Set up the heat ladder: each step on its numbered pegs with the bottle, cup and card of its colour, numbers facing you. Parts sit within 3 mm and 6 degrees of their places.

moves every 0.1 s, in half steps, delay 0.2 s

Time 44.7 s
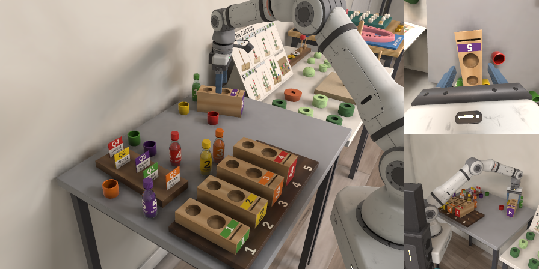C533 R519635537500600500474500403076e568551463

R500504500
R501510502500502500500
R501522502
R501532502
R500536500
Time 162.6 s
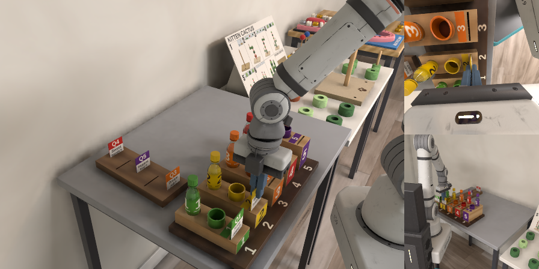C533 R533636400500600500582500443002e598512396

R500504500500496500500
hold
hold
hold
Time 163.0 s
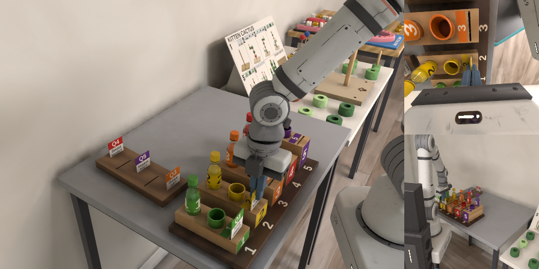C533 R533637400500600500584500445002e597512396

R500500500500498500512
hold
hold
hold
hold
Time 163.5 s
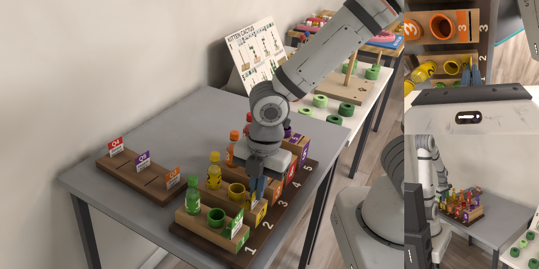C533 R533637400500600500584500446008e597513397

hold
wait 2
R500488500500500500504
R500472500
R500442500
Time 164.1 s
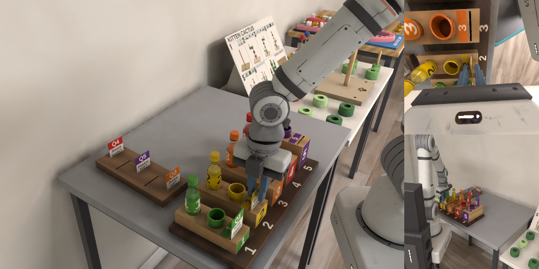C533 R533637400500600500584500446014e597513397

R496416502
R481408512500502500500
R459416526500504500500
R428444544502506499500
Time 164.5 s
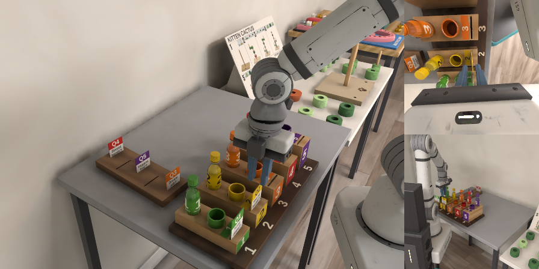C533 R532623400500600500584500446018e606512396

R405472556502506499500
R392496565499506498500
R388512567500508500500
R388532567501508502500
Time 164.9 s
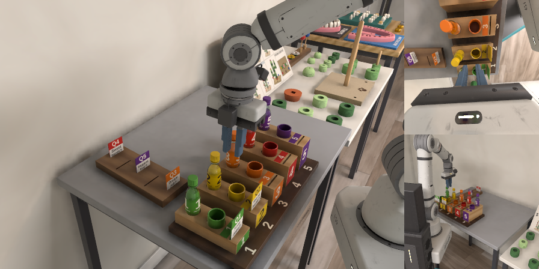C533 R515613410500600500582500443018e600512397

R392554565501506502500
R406574558500506500500
R426584545501506502500
R457580525
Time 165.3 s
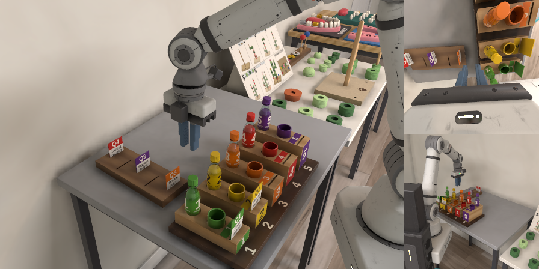C533 R492621424501600500579499439018e575519404

R482566509
R496544502
R500524500500500500500
hold
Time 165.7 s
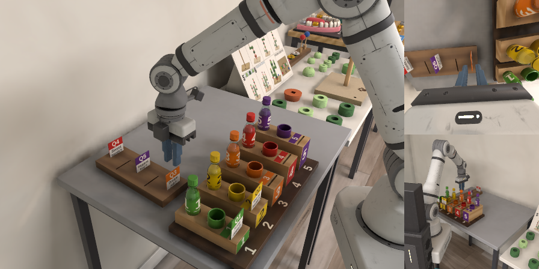C533 R484636428500600500578500437018e560527409

hold
hold
R500504500
R500510500
R499522498
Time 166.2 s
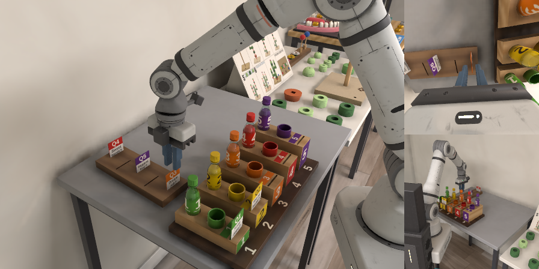C533 R484638428500600500578500437018e558528409

R499532498
R500536500
R501534502
R500526500
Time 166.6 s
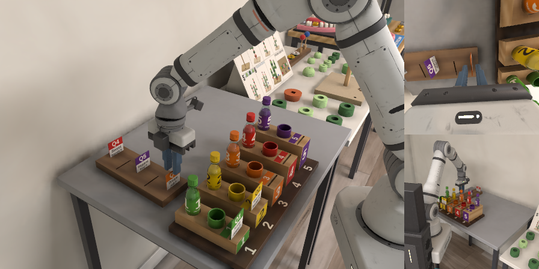C533 R484642428500600500578500437018e556529410

R500514500
hold
hold
R500500500500500500482
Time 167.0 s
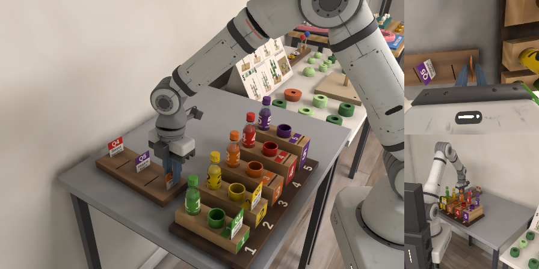C533 R484648428500600500578500437018e554531410

hold
hold
hold
hold
hold
